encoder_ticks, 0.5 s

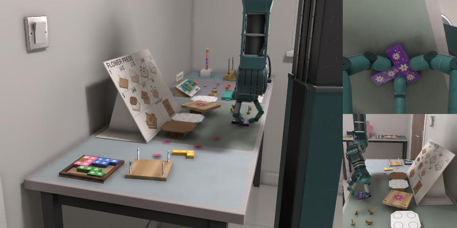R joints 106 -12 109 22 -64 142, 32 -287 5, -3 1 -100, -30 95 2, 29, tips 0 -23 136, 22 12 137, -17 10 137. Torso joints 766. Base. Camera 351 1127 449, -2 -96 -28, -100 2 1
3253,1917,3284,2295,1317,3666,29,0,-23,136,22,12,137,-17,10,137,766,0,0,2048

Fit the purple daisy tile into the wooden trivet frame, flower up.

3253,1917,3289,2295,1312,3668,12,0,-16,133,11,7,131,-8,5,131,766,0,0,2048
